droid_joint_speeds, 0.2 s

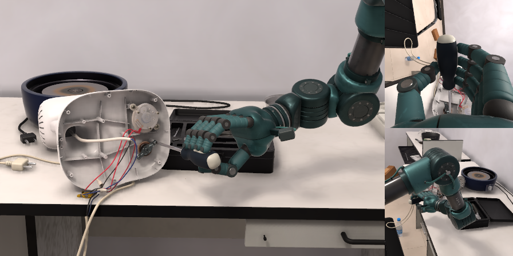R joints -9 62 100 -82 24 -65, 424 374 116, -49 84 -24, 5 30 95, 24, tips 0 -23 145, 35 19 146, 12 19 146, -12 18 146, -35 16 146. Camera -571 403 510, 94 -1 -33, 0 -100 2

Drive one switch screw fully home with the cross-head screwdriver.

[-0.03, -0.11, 0.01, 0.15, 0.07, 0.02, 0.93, 0.000, 0.000, 0.000, 0.000, 0.000, 0.000, 0.000, 0.000, 0.000, 0.000, 0.000, 0.000, 0.000, 0.000, 0.000]
